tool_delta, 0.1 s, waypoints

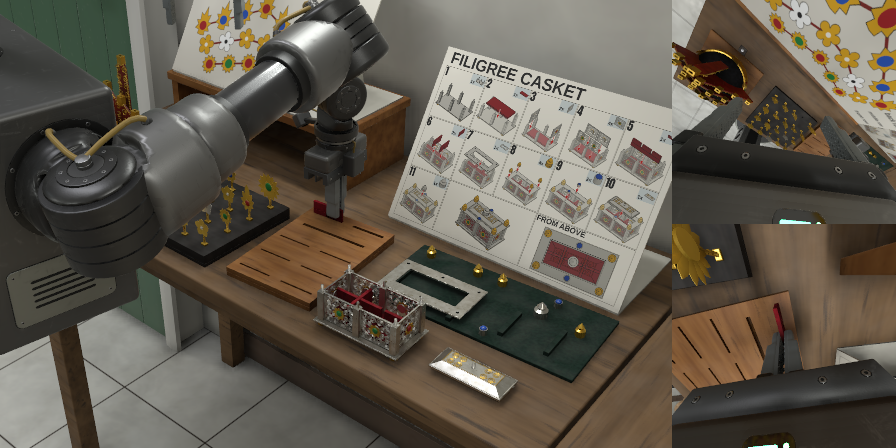R 4 750 1270, 0 100 0, 58 0 82, 4. L -221 501 1483, 0 100 0, 98 0 -20, 110. Base. Camera 788, 0 52 85, 100 -1 0

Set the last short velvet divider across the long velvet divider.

R495496467500500500496 L500500500500500501500 B500500500
